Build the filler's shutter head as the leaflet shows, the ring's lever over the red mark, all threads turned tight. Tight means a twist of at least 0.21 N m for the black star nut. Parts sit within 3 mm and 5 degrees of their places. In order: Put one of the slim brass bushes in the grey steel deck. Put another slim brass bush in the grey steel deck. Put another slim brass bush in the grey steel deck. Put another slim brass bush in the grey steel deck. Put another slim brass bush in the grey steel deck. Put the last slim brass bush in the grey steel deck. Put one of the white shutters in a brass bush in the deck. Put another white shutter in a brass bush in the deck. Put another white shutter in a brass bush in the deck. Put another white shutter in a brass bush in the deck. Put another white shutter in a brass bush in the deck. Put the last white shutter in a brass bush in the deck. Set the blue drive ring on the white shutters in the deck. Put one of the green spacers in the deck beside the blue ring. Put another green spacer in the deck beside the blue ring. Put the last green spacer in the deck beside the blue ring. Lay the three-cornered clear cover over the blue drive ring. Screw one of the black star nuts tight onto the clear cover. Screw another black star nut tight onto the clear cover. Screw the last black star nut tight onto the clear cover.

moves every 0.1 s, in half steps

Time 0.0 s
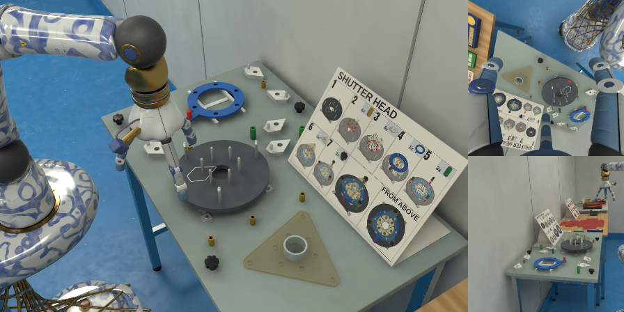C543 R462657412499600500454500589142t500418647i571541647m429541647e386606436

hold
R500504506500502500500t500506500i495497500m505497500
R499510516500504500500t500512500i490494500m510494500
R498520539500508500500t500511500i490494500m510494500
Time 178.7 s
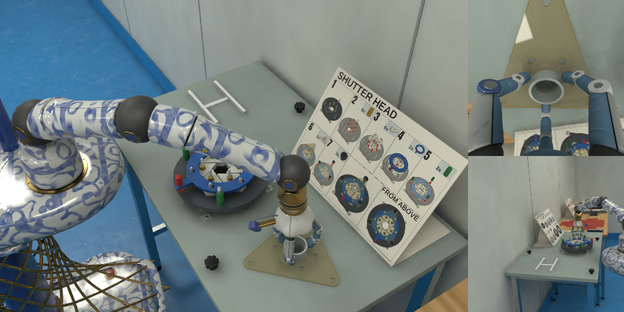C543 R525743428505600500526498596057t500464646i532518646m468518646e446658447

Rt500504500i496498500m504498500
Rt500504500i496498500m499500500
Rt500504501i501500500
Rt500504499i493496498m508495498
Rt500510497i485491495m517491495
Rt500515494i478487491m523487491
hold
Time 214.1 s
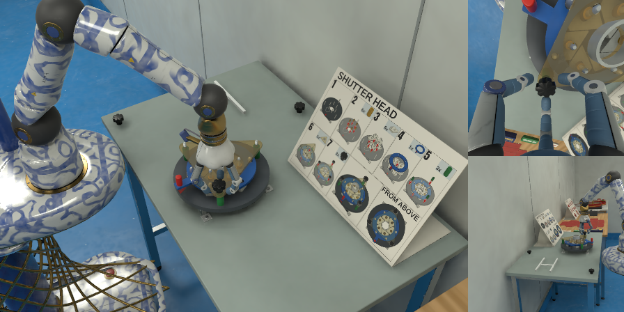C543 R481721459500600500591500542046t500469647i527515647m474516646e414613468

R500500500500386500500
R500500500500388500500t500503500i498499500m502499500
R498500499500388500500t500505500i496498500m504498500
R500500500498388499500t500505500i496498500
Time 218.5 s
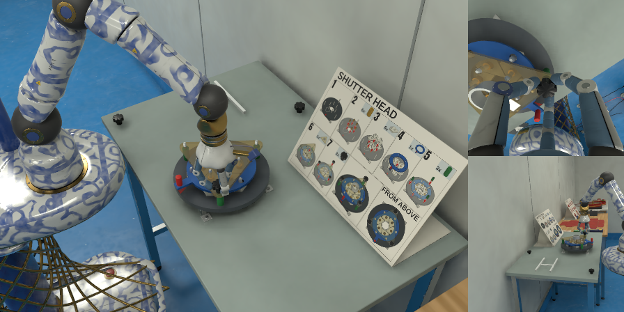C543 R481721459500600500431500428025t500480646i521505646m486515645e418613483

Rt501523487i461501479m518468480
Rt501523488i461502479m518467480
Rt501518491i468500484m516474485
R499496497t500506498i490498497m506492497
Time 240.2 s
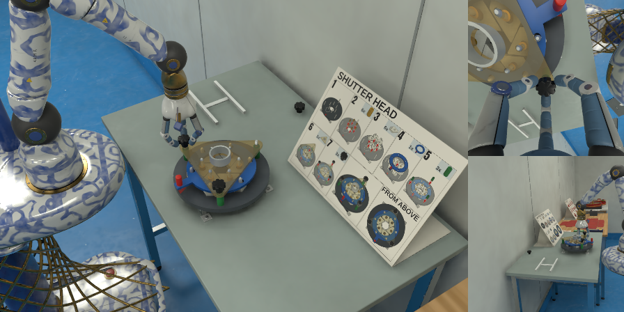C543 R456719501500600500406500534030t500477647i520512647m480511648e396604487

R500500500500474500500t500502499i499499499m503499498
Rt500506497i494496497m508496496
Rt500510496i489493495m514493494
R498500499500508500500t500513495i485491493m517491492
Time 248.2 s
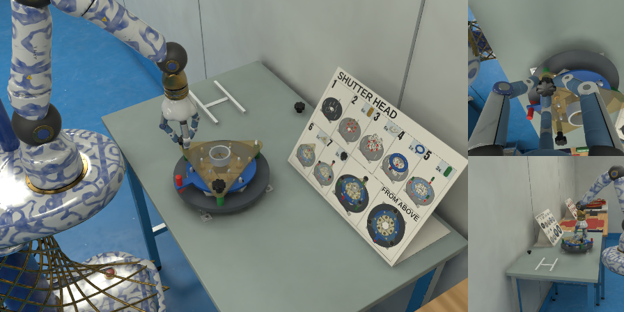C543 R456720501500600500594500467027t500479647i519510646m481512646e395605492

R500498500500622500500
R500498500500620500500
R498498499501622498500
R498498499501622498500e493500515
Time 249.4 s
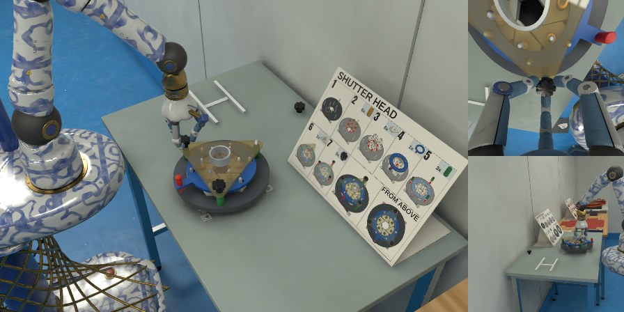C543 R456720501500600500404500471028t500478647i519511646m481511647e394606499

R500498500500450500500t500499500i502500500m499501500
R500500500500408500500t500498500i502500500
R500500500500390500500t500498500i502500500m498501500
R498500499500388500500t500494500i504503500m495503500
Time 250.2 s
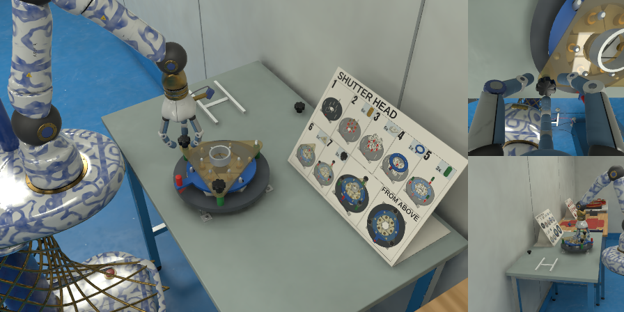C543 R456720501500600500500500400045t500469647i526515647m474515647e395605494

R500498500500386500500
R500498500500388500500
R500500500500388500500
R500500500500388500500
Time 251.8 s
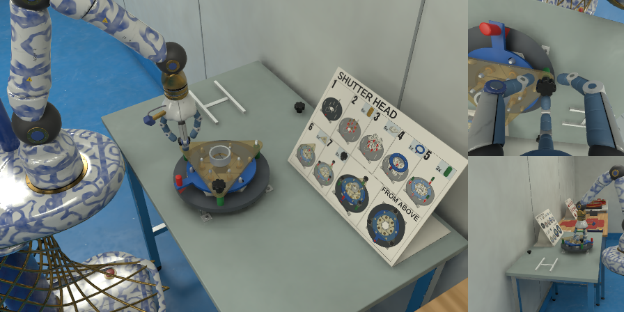C543 R456720501500600500470500595041t500471646i525514647m476514647e396604488

R500500500500388500500t500505500i495497500m505497500
R500500500500394500500t500505500i495497500m505497500
R500500500500432500500t500505500i495497500m505497500
Rt500505500i495497499m501500499
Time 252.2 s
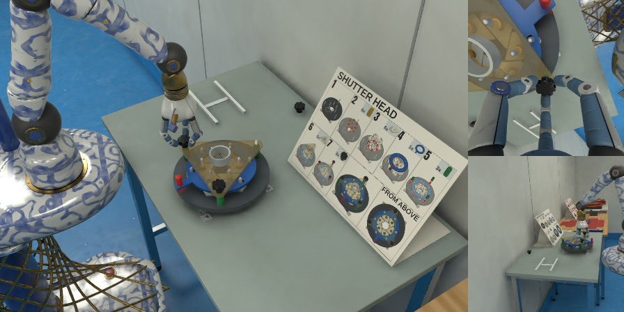C543 R456720501500600500416500554030t500477647i520512647m479511647e396605487

Rt500502499m505498498
Rt500506497i492494495m511495495
R500500500500508500500t500509496i487492493m515493493
R500498500500548500500t500515493i481488489m521489489
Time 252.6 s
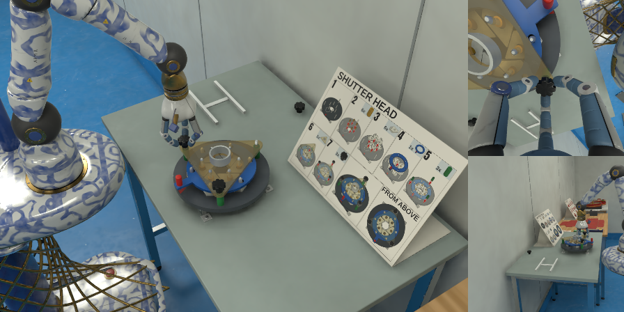C543 R456720501500600500416500554028t500478646i518511647m481511647e397605487

R500498500500590500500t500517492i478487487m524487487
R500498500500612500500t500518491i476486485m524486485
R499498497500616500500t500520490i473485483m526484483e496500513
R499498497500616500500t500523488i471484480m529483480
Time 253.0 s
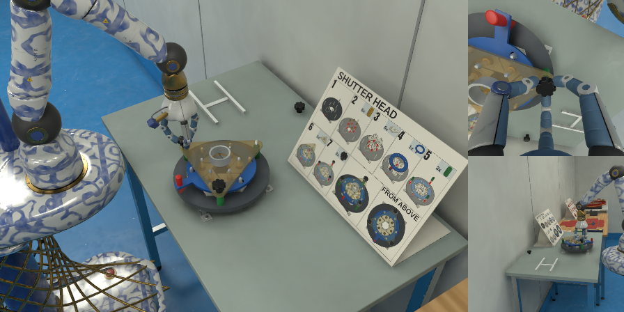C543 R456720501500600500475500597026t500479646i518510646m482511646e396605488

R498498499500616500500t500523487i470482478m530482478
R499498497502616501500m530482479
R498498499502618501500
R498498499500618500500
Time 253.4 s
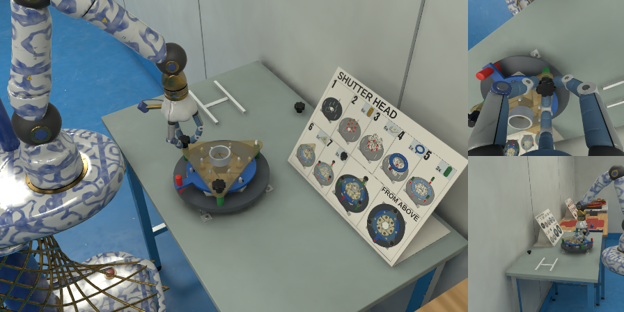C543 R456720501500600500556500583026t500479645i518510646m482511646e396605490

R498496499500616500500
R498496499502616501500
R498498499502618501500
R498496499499618502500
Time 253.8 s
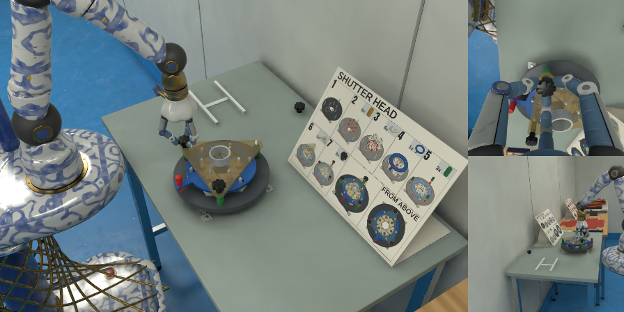C543 R456720501500600500599500511026t500479645i518510646m482511646e395605491

R498496499500612500500
R498498499500594500500
R498496499502578501500
R500496500502570501500t500523488i469484479m528480479
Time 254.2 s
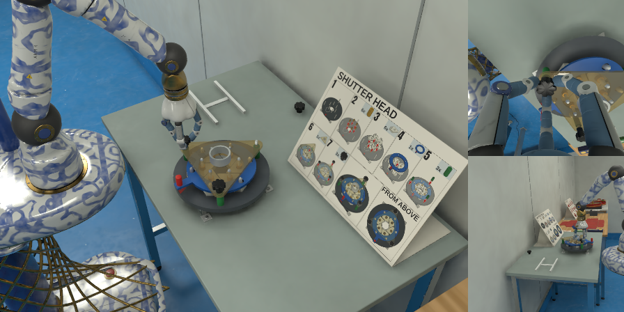C543 R456720501500600500583500444026t500479645i519509646m483512646e395605492

R500496500500568500500
R500496500500566500500
R500496500500566500500
R500496500500566500500i467486479m527479480
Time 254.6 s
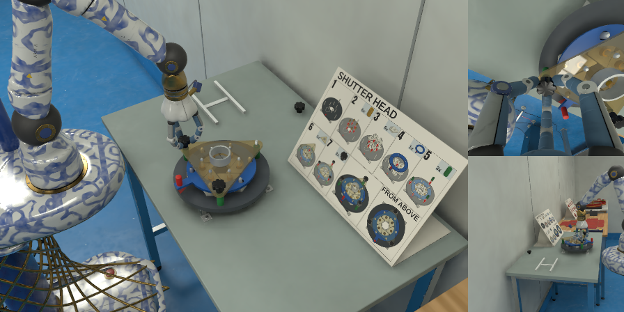C543 R456720501500600500546500411026t500479646i520508646m484511646e395605493

R500496500501566498500
R502496501501568498500i465488478m525478480
R502496501500564500500
R502496501500542500500
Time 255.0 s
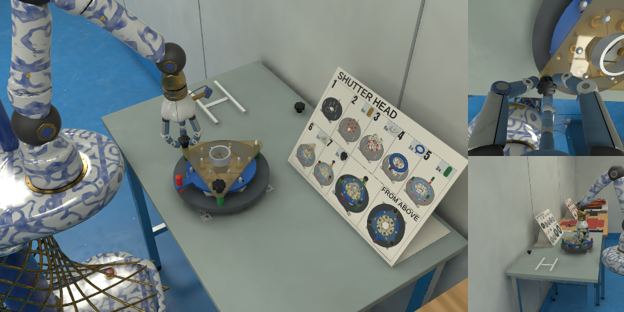C543 R456720501500600500506500400026t500479646i521507647m485512646e395605494

Ri463490477m523475480
hold
Ri463493477m522473480
hold
Rt501523488i462494477m522471479
hold
R502494501
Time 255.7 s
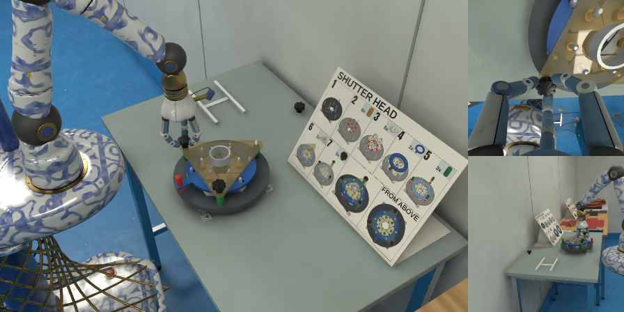C543 R456720501500600500495500400026t500479646i521506646m485513646e395605494

Rt501523488i462495477m521470479
hold
R500494500t501523488i462496477m521469478
hold
R500494500500516500500
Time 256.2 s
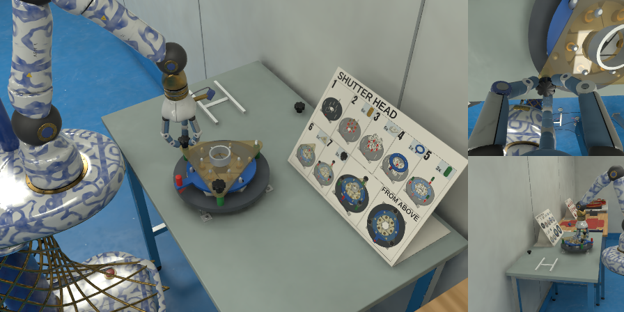C543 R456720501500600500494500400026t500479646i520507646m484513646e395605494

R500494500500540500500t501523488i462497477m521468478
R500494500500544500500
R500494500500526500500t501523488i461498477m521467477
Rt501523488i461499477
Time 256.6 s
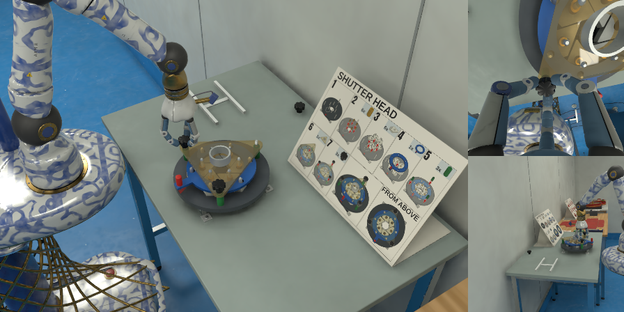C543 R457720501499600500473500404025t500479646i519506646m484513646e395605495

Rt501523488i461500477m520466477
R498494499501504498500t501523488
Rt501523488m520465477
Rt502523488i461501477
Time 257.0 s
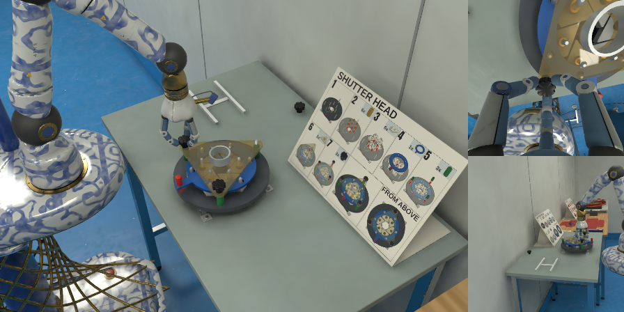C543 R457720501500600500473500404025t500479646i519507646m483512646e395605495

Rt501512495i478497490m515483490
R498494499500502500500t500501500i500499500m501501500
R498494499500500500500t500499500i501500500m500502500
R500494500t500499500i500501500m499501500
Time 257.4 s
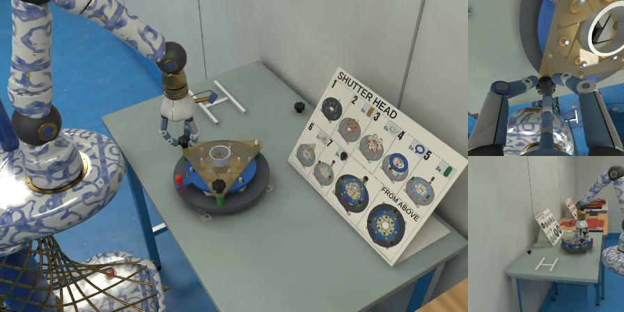C543 R456720501500600500474500403030t500477646i522507647m482514647e394605495

Rt500499499i500501499m499501499
Rt500498499i501502499m498501499
Rt500494499i505506499m494502499
Rt500495501i504506500m494501500
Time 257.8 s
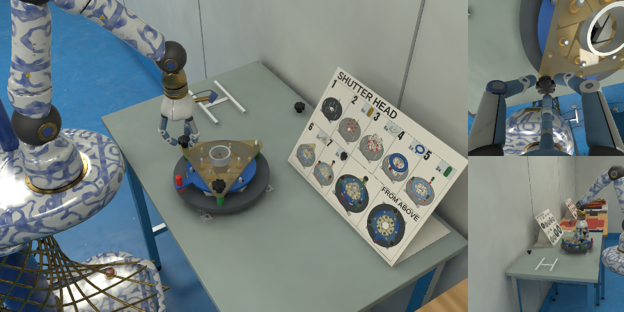C543 R456719501500600500473500404038t500472645i524511646m478515646e394605495

Rt500498501i502505500
R500502500t500500501m498499500
R500504500
hold
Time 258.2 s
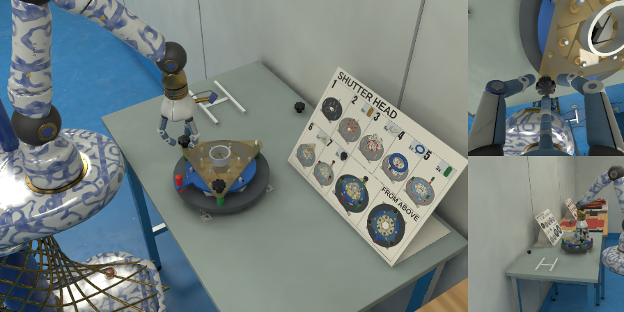C543 R456720501500600500473500404042t500472647i525514646m475514646e394605495

hold
hold
R500484500
R501466503
R511446510
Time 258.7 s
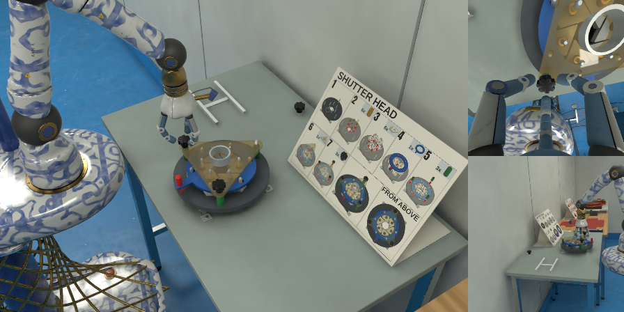C543 R457717501500600500473500404042t500472647i525514646m475514646e393604493

R527436521500496500500t500497500i502502500m497502500
R550456535504476495500
R566484549508454490500t500497500i502501500
R581506560506444487500
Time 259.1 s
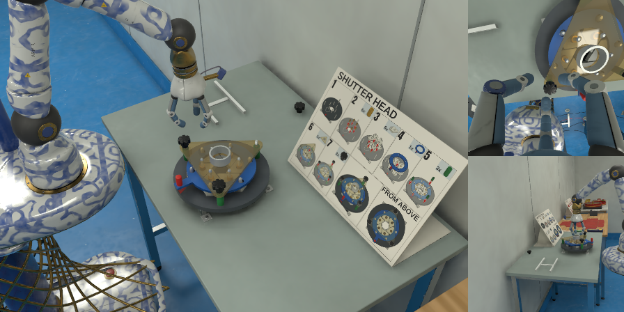C543 R466708508504600503490503401047t500469647i527516646m472516646e394605495

R592514568507444485500
R596518573507444483500e564536548
R599520572506444483500
R596520573504444482500
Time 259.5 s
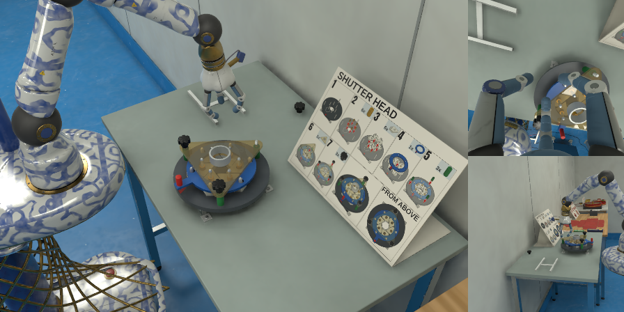C543 R486711523511599509531506405048t500468647i527516646m472516646e408612505

R597520571502446480500
R597518571503446478500
R599518572501446477500
R599520572499446477500
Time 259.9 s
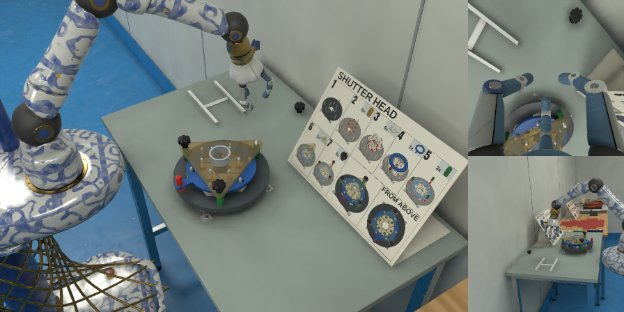C543 R504714536518597515562501422048t500468647i527516646m472516646e422623510

R597520571499448477500
R593518570499450477500
R588518564497452476500
R575522554497456476500
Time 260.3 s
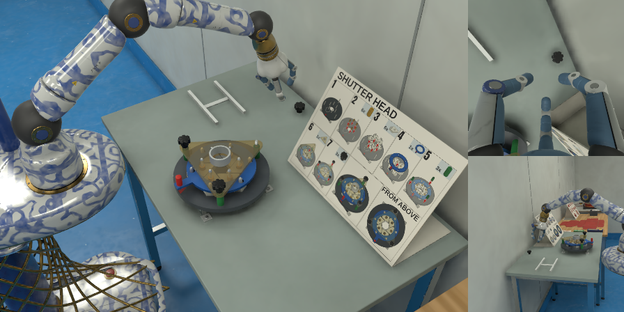C543 R527718553527594522588486454048t500468647i527516646m472516646e436639514

R559530544498464480500
R545540531500480487500
R532550523500492494500
R518542514
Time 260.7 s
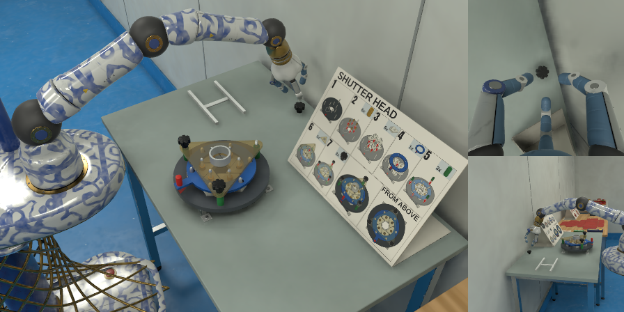C543 R537725560530592526593478470048t500468647i527516646m472516646e444653516

R508528507
R502512501
R500504500
hold
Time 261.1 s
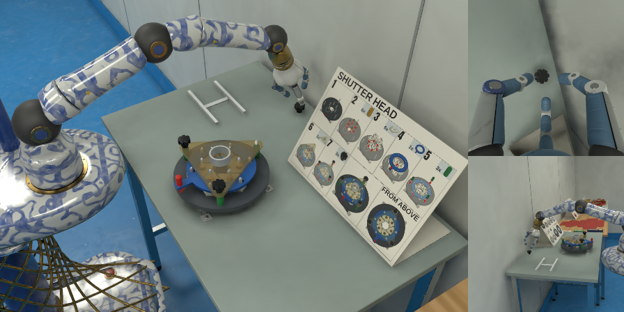C543 R538730561531591526593477470048t500468647i527516646m472516646e445655516

hold
hold
R502514501
R504528501
R508538502
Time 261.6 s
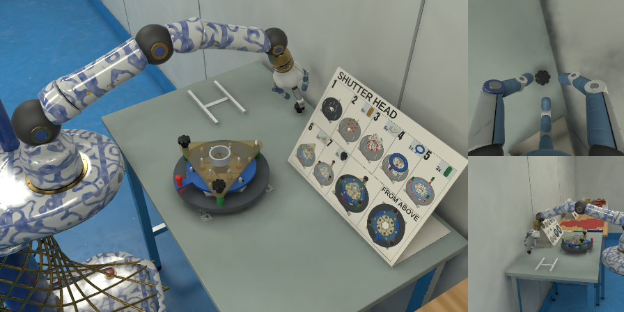C543 R539733562531591526593477470048t500468647i527516646m472516646e445657517

R508540502
R506536502
R505530504t500503500i498499500m502499500
R503524503t500505500i496498500m504498500
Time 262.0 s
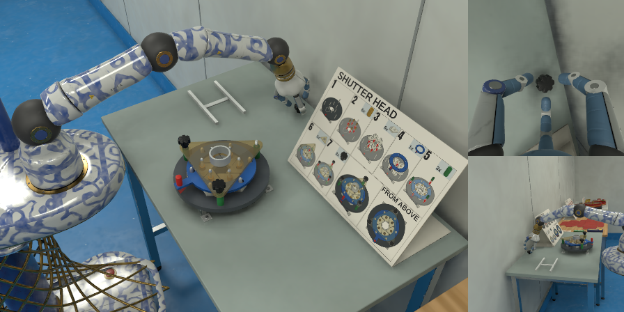C543 R540741562531591526593477470047t500469647i527516646m472516646e447663517

R504520501t500505500
R502510501t500505500i496498500m504498500
Rt500505500i496498500m504498500
Rt500505500i496498500m504498500
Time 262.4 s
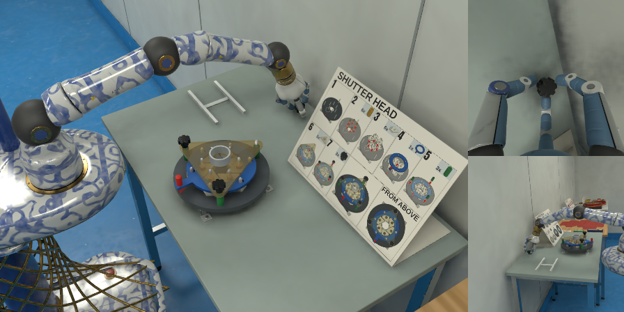C543 R540744563531591526593477470036t500475647i523513646m477514646e448666517

Rt500505500i496498500m504498500
Rt500500499i501500500m504498500
R500500500t500502499i497498499m502498499
R500498500t500507497i492494496m507495497
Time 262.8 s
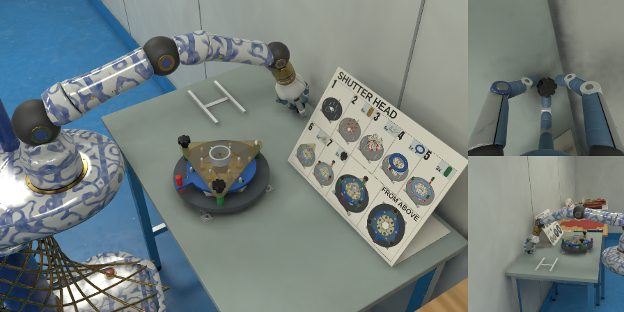C543 R540744563531591526593477470033t500477647i522513647m480512647e448665517

R499484497t500509497i489493495m508495496
R494466494i490494496
R486442485m508495496
R480426477500498500500
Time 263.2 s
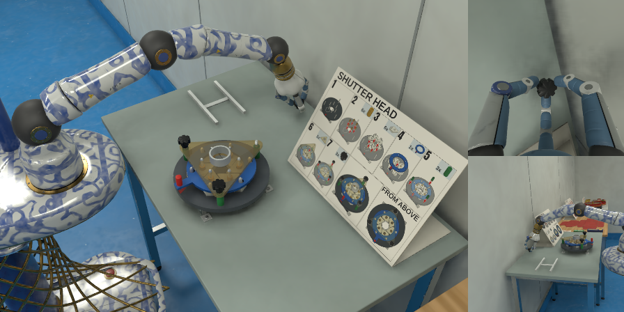C543 R539737561531591526593477470030t500478646i520512646m480512646e446659517

R478432470492486498500t500508497m509495496
R479452468484470497500
R483470469472446495500t500510496i489493495m510494495
R483478469462424494500t500511496i488493495m512493495
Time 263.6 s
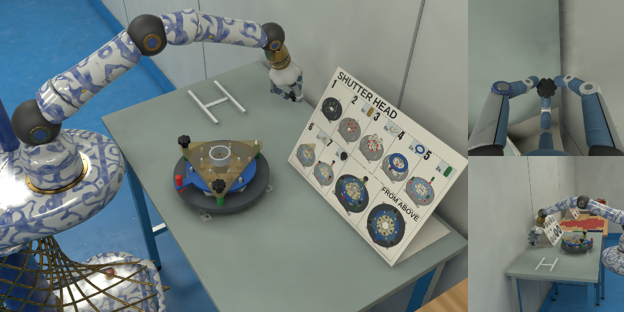C543 R535726555528593523596472495029t500478646i520512646m480512646e443648513

R479478462459414495500i487492494m512493494
R474478452461410498500
R473478447464408501500
R471478446465408503500t500511495
